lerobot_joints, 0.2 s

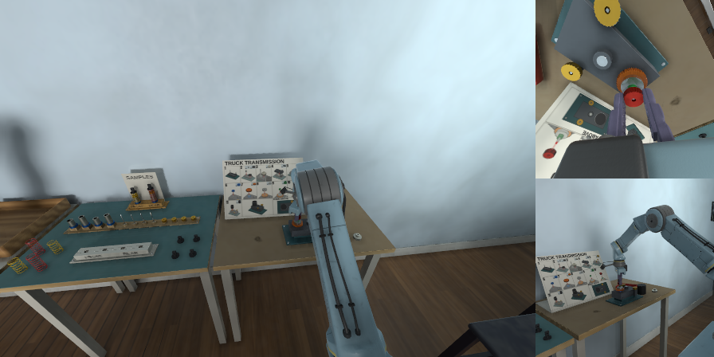R joints -6 46 -17 77 -5 70 93, 669 -39 914, 0 0 -100, -81 58 0, 23. Torso joints 475. Camera 30 174 1487, 86 -10 -51, -11 -99 0
{"j1.pos": -5.9, "j2.pos": 46.4, "j3.pos": -17.1, "j4.pos": 76.5, "j5.pos": -4.9, "j6.pos": 69.8, "j7.pos": 93.0, "grip.pos": 31, "t1.pos": 475.0}

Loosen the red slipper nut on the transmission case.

{"j1.pos": -1.8, "j2.pos": 45.9, "j3.pos": -8.8, "j4.pos": 76.0, "j5.pos": -11.7, "j6.pos": 69.2, "j7.pos": 69.2, "grip.pos": 0, "t1.pos": 474.9}
